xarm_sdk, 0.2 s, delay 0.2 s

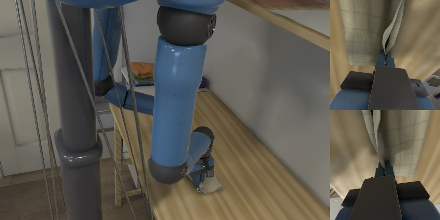R 306 -35 795, 6 0 -100, 100 4 6, 8. L 299 131 794, 5 0 -100, -100 -3 -5, 8. Base. Camera -234 -774 1665, 38 76 -52, 91 -41 7
right.set_servo_cartesian([306.0, -34.9, 794.8, 176.7, -0.1, 92.1])
right.set_gripper_position(74)
left.set_servo_cartesian([298.6, 130.6, 794.5, -176.9, -0.1, -88.1])
left.set_gripper_position(72)
base.move(0.0, 0.0, 0.0)

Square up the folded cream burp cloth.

right.set_servo_cartesian([315.4, -35.6, 810.2, 175.3, 0.2, 92.1])
right.set_gripper_position(69)
left.set_servo_cartesian([308.4, 132.2, 810.6, -175.3, -0.3, -88.1])
left.set_gripper_position(43)
base.move(0.1, 0.1, 0.0)
